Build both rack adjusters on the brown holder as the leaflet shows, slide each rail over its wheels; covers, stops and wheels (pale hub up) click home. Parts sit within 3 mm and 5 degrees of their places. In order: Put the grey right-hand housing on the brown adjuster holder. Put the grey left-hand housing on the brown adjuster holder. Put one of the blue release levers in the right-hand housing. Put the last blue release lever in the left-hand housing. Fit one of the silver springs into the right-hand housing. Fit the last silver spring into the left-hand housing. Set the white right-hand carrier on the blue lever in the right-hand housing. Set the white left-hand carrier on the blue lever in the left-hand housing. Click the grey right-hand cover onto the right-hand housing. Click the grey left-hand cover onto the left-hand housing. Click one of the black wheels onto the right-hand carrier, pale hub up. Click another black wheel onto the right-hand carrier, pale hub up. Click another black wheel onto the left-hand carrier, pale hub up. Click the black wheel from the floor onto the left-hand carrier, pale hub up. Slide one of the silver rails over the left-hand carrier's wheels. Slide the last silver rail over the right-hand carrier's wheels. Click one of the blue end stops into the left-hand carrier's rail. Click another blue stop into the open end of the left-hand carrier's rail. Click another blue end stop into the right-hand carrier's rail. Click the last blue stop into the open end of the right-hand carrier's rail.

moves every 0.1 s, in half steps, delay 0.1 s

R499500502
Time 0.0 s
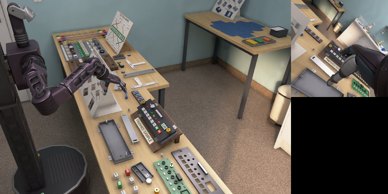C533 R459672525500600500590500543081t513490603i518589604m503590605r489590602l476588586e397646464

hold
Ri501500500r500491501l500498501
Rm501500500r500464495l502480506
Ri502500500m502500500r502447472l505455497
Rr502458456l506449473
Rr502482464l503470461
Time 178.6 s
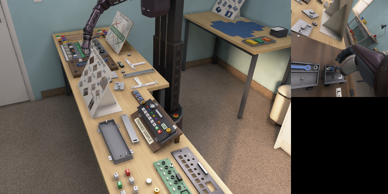C533 R386707712499600495490494401020t512524604i520556606m506556606r492534555l482532550e414626784

R555496512502458499500
R564498515502450499500
R568498514502448499500e503500510
R571500516502446499500e502498506
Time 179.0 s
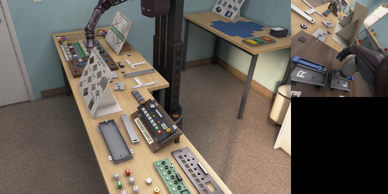C533 R398707715501600495524495403034t512516604i520563606m506563606r492534555l482532550e415628788

R571498516500444500500e501500502
R571500517502444499500
R573500517502444501500
R571500516502446501500
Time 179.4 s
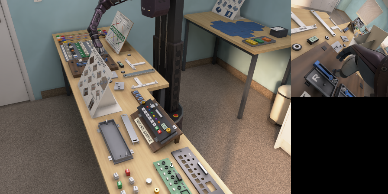C533 R413707719502600497560497420034t512516604i520563606m506563606r492534555l482532550e415628789

R571500516502446499500
R571498516502446499500
R571498516502444501500
R571500516501444502500e494500479
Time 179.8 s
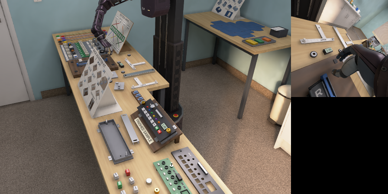C533 R427706722502600499586498449034t512516604i520563606m506563606r492534555l482532550e415628786

R571500516500446500500
R571500516502446499500
R571500516502446501500
R571500516501446502500
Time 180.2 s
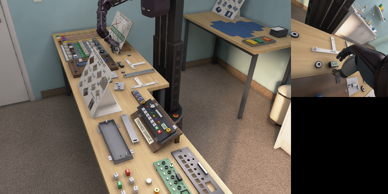C533 R440707725501600499598498483034t512516604i520563606m506563606r492534555l482532550e414629783

R571498516501446502500
R569500516501448502500
R563504516500450500500
R551516511502460499500e505518459
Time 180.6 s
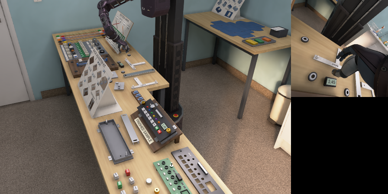C533 R456707729500600500597500526034t512516604i520563606m506563606r492534555l482532550e415633774

R535530507502474499500e509520464
R519538503500488500500
R509536502500496500500
R502522499
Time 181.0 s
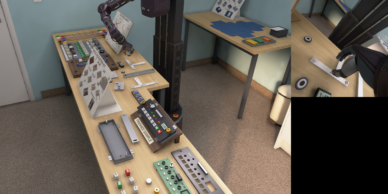C533 R463713731500600500591500542034t512516604i520563606m506563606r492534555l482532550e417637768

R500508500
hold
R502500499
hold
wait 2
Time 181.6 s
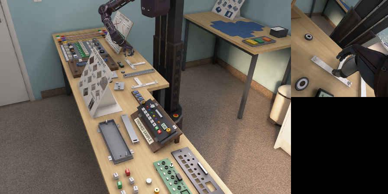C533 R462715731500600500591500542034t512516604i520563606m506563606r492534555l482532550e417638768

R502514499
R500532500
R500548500
R502554499
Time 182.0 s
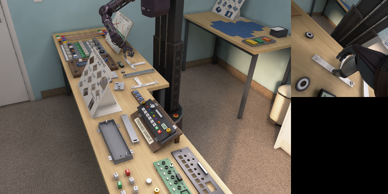C533 R462721731500600500591500542034t512516604i520563606m506563606r492534555l482532550e419641767

R502550499
R502540499
R500524500
R502514499
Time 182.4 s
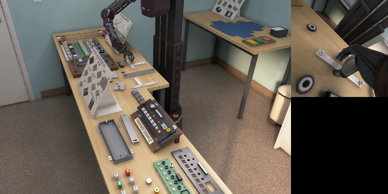C533 R462730731500600500591500542034t512516604i520563606m506563606r492534555l482532550e422645766

hold
hold
hold
Rt500506500i500494500m500494500
hold
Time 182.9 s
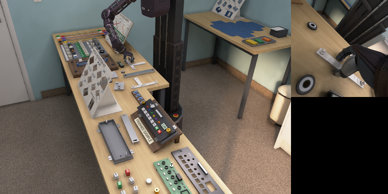C533 R462730731500600500591500542032t512517604i520561606m506562606r492534555l482532550e423646765

Ri500494500m500494500
Rt500504500i500494500m500494500
Rt500504500i500494500m500494500
Rt500501500i499494499m500494499
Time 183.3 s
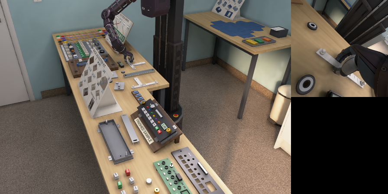C533 R462730731500600500591500542020t512522605i521554606m506554606r492534555l482532550e423646765

Rt501504499i499497499m500497499
Rt502513496i499495498m499495497r500500498l500501499
Rt502521493i499493497m499493496l501500498
Ri499491497m499492496r500500497l501500498
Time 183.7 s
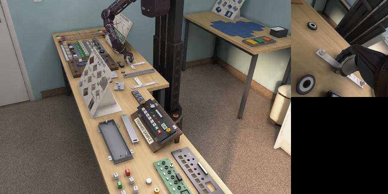C533 R462730731500600500591500542017t512523604i520553605m505553605r492534554l482533549e423646765

Rt502519494i498490497m500490496l501500498
Rr500500498l500500498
Rr500500498l500500498
Rm499491496r499500498l500500498
hold
Rr500500498l500501498
hold
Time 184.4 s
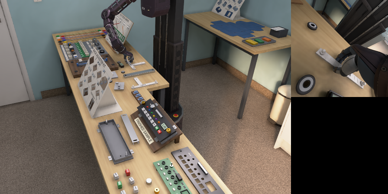C533 R462730731500600500591500542017t512523604i520553605m505553605r492533549l482533544e423646765

Rl501499501
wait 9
R502478499
R500450500
R496422499500506500500e469456521
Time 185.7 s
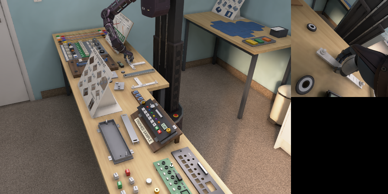C533 R462727731500600500591500542017t512523604i520553605m505553605r492533549l483532545e422645766

R489408499500516500500
R475402501500530500500
R465408501500544500500
R459426501500552500500
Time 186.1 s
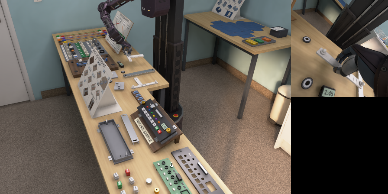C533 R458708731499600499596501527017t512523604i520553605m505553605r492533549l483532545e416635773

R456444500502554499500
R454456500502554499500
R456462500500554500500
R456466500500554500500
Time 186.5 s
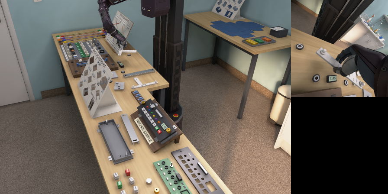C533 R449697731499600500599501489017t512523604i520553605m505553605r492533549l483532545e414625787

R456468500500554500500
R457468502500554500500e510464549
R456468500498554501500
R456468500498554501500
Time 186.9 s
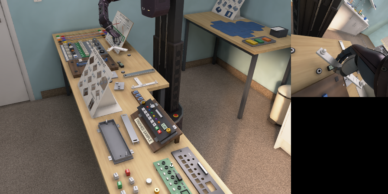C533 R438689732499600500585501447017t512523604i520553605m505553605r492533549l483532545e417617801

R456466500500552500500
R459468501500550500500
R461470501500548500500
R469476500500542500500
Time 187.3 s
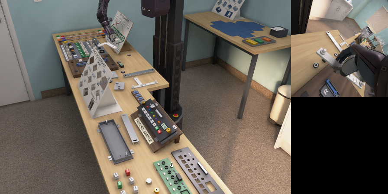C533 R429683732500600500560500420017t512523604i520553605m505553605r492533549l483532545e420612808

R473478499500536500500
R481484497500526500500
R485488498500518500500
hold
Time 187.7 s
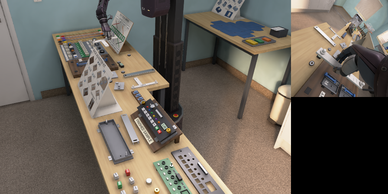C533 R425679732500600500543500410017t512523604i520553605m505553605r492533549l483532545e422610811

R500496500499504502500
R502498499
R502500499500500500500
hold
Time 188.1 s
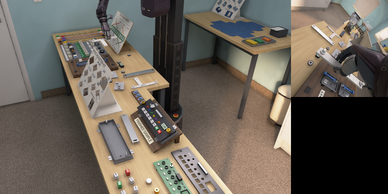C533 R424679732500600500541500409017t512523604i520553605m505553605r492533549l483532545e422609812

hold
hold
hold
B497503500
B488510500
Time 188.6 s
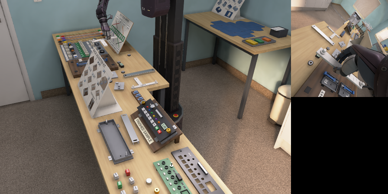C533 R424679732500600500541500409017t512523604i520553605m505553605r492533549l483532545e423609812

B475520500
B465529500
B460534500
B460533500
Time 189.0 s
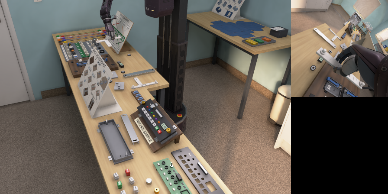C533 R435679732500600500541500409017t512523604i520553605m505553605r492533549l483532545e434609812

B465529500
R494502500 B475520500
B488510500
hold
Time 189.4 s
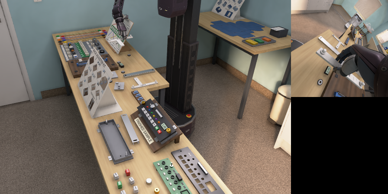C533 R457678732499600500541500409017t512523604i520553605m505553605r492533549l483532545e454609811

hold
hold
hold
hold
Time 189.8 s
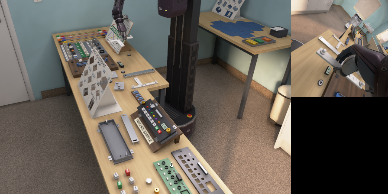C533 R455679732500600500541500409017t512523604i520553605m505553605r492533549l483532545e454609811

R504498499 B499502500
B496511500
B492524500
B487538500
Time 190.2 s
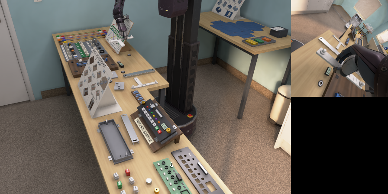C533 R457679731500600500541500409017t512523604i520553605m505553605r492533549l483532545e458609809

B484548500
B482554500
B481555500
B482553500
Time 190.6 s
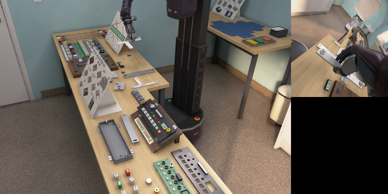C533 R475679719500600500541500409017t512523604i520553605m505553605r492533549l483532545e472609799

B485545500
B488535500
B493521501
hold
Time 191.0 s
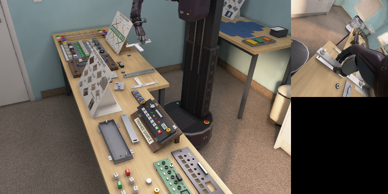C533 R493679708499600500541500409017t512523604i520553605m505553605r492533549l483532545e490609788

hold
hold
hold
hold
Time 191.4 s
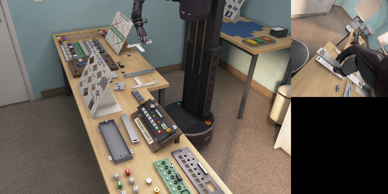C533 R493679708500600500541500409017t512523604i520553605m505553605r492533549l483532545e492609787

R491504498500510500500
R471512506500522500500
R449520512500534500500
R440526515500544500500
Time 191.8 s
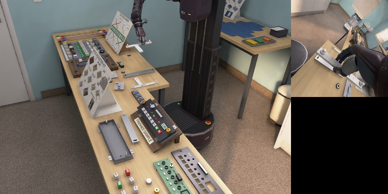C533 R489681708500600500531500405017t512523604i520553605m505553605r492533549l483532545e492609788

R430530516501550502500
R425530515501554502500
R423530515501556502500
R421532516501556502500
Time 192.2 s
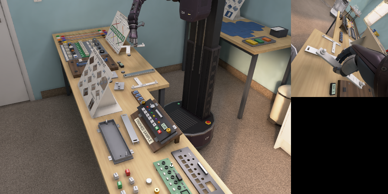C533 R476686711500600500500500400017t512523604i520553605m505553605r492533549l483532545e493610788

R421532516501556502500
R419532516501556502500
R419532516501556502500
R421530516499556502500
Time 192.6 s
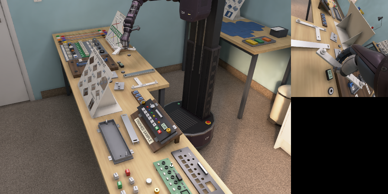C533 R459693715500600501461501408017t512523604i520553605m505553605r492533549l483532545e492613786

R421532516499558502500
R421532516501556502500
R423534515501554502500
R427536514501552502500
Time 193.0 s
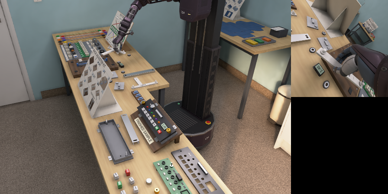C533 R443700718501600500428501431017t512523604i520553605m505553605r492533549l483532545e490619781

R439542513501544502500
R455546509501534502500e491536455
R474544503501520502500
R490536501
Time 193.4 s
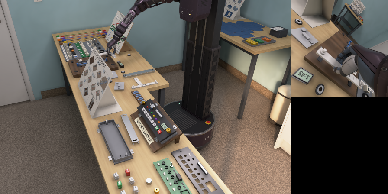C533 R430709721501600500410501457017t512523604i520553605m505553605r492533549l483532545e489628772

R500522500
hold
R502498499
hold
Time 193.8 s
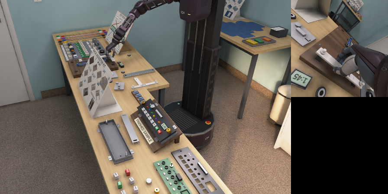C533 R428714722500600500409500460017t512523604i520553605m505553605r492533549l483532545e489631769

hold
hold
hold
R498510501505502505500
R494520502510502507500
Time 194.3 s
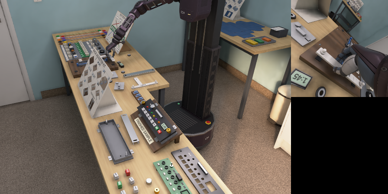C533 R428715722500600500408500460017t512523604i520553605m505553605r492533549l483532545e489631769

R496520501
R498512501
hold
hold
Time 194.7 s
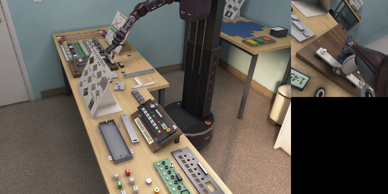C533 R427719722497600504408499460017t512523604i520553605m505553605r492533549l483532545e489634766

R502498499
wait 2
R502502499
R502506499
R502510499
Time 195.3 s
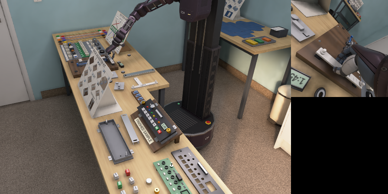C533 R427719722497600504408499460017t512523604i520553605m505553605r492533549l483532545e489635766

R502510499
R504508499
R504508499
R502508499
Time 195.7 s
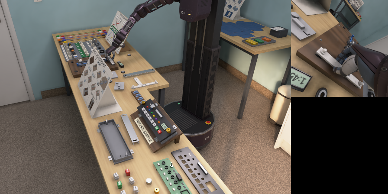C533 R427722722497600504408499460017t512523604i520553605m505553605r492533549l483532545e490636764

R502508499
R502506499
R502498499
hold
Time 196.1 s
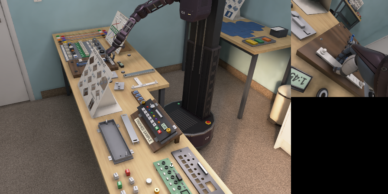C533 R427722722497600504408499460017t512523604i520553605m505553605r492533549l483532545e490637763

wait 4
Rt501513496i499494498m500494497
Rt500503500i500499500m500499500
Rt500498500i500502500m500501500
Rt500497500i500503500m500503500
Rt500495500i500506500m500506500r500500501
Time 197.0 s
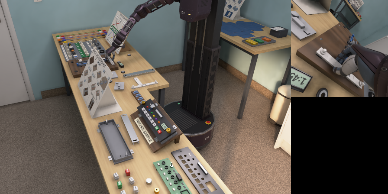C533 R427722722497600504408499460020t512522604i520554606m506554606r492533549l483532545e490637764

Ri500506500m500506500r500500502l500500503
Rt500499500i500504500r500501504l500500502
Ri500501500l500500502
R502498499r500500502
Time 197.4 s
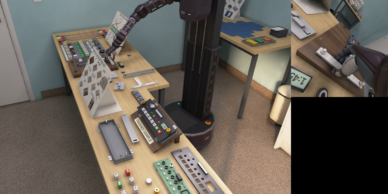C533 R426722722497600504408499460030t512518604i520560606m506560605r492533551l483532547e490637763

R502492499r499500502l500500501
R502484499l500500501
R502472499r500500502
R502464499
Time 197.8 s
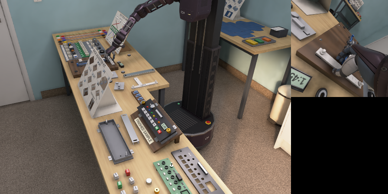C533 R426720722497600504408499460029t512518604i520560606m506561605r491534554l482532549e489635765

R504462499r500500501l500501501
R502464499
R502470499
R502478499
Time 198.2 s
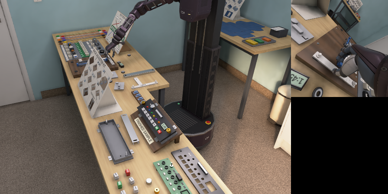C533 R427714722497600504408499460029t512519604i520560606m506561605r492534555l482533550e489632769

hold
hold
R503498497
hold
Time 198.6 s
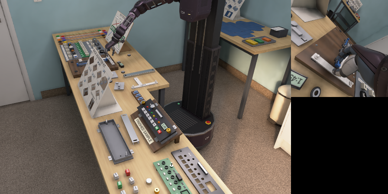C533 R426711722497600505408499460029t512519604i520560606m506561605r492534555l482533550e489630770

hold
hold
hold
R507482494500496500500t500497500i500503500m500502500
R515468486500492500500
